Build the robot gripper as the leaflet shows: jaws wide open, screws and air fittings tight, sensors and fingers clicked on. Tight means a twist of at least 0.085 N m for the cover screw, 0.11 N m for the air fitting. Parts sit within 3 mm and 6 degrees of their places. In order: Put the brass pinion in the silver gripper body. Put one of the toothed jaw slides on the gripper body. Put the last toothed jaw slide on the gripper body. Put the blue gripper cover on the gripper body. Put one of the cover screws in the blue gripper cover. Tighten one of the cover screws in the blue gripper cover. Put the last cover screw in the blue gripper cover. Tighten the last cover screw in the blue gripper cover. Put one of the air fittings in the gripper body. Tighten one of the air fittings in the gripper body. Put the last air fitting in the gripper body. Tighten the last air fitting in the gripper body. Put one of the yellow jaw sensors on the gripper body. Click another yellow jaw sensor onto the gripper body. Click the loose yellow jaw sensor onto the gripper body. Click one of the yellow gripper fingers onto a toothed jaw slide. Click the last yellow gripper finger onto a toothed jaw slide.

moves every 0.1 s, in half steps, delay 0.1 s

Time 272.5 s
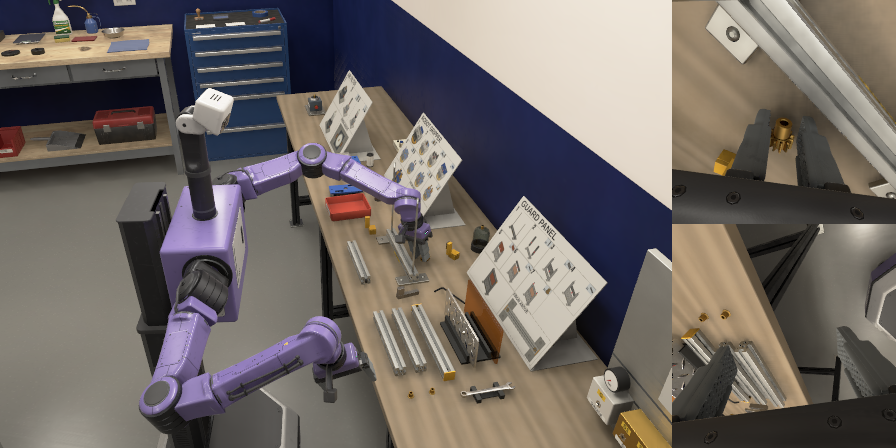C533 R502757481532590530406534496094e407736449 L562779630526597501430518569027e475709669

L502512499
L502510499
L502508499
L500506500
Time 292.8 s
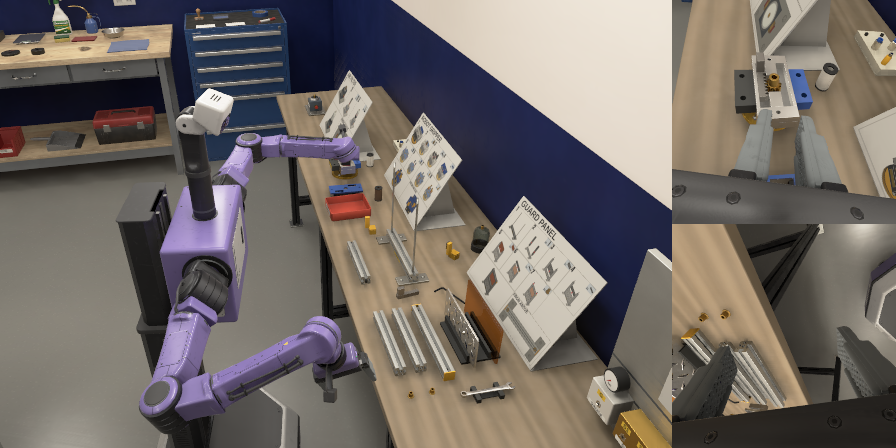C533 R501757481532590530406534496094e407736449 L506751756508553584600500491024e418720716

L539508320498536501500
L539508320498536501500
L539508320498536501500
L539510320498536501500
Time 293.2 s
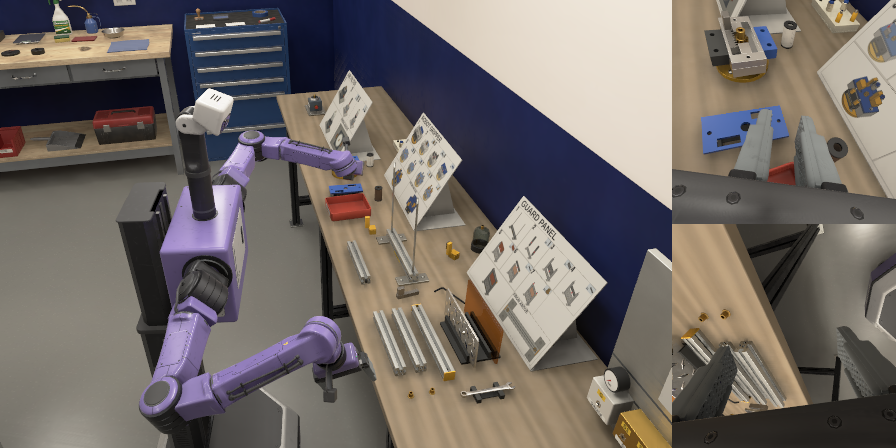C533 R501757482532590530406534495094e407736449 L512752732522554582597500474024e421718715

L539510320498536501500e570454472
L538510319498536501500e580456466
L538510316498536501500e588458458
L538510316498536501503
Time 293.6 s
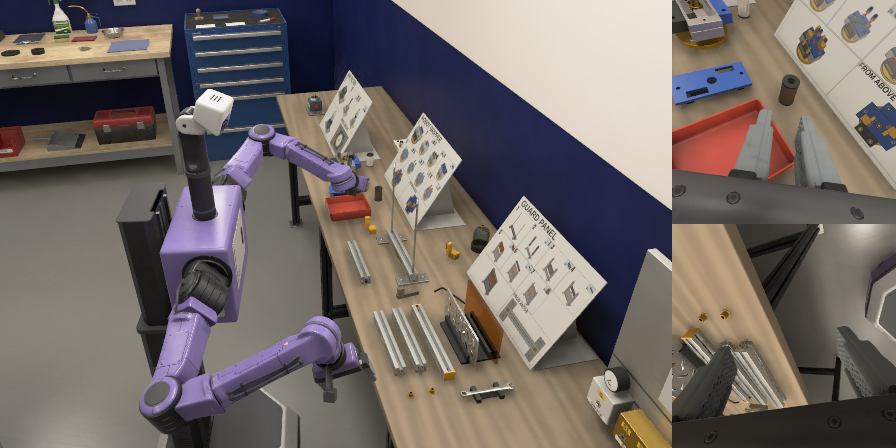C533 R502757481532590530406534496094e407736449 L519753702538554575589501455024e431711712

L538510316497536502500
L538510316497536502500
L538510316497536502500
L537510314498538501500
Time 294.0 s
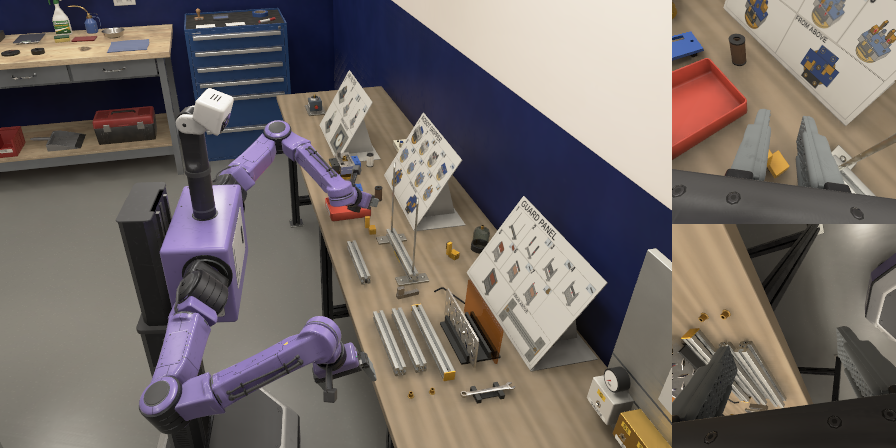C533 R502757481532590530406534496094e407736449 L525754674551554567579501439027e446704703

L537510314498538501500
L537510314498538501500
L537510314497536502500
L537508314498536501500
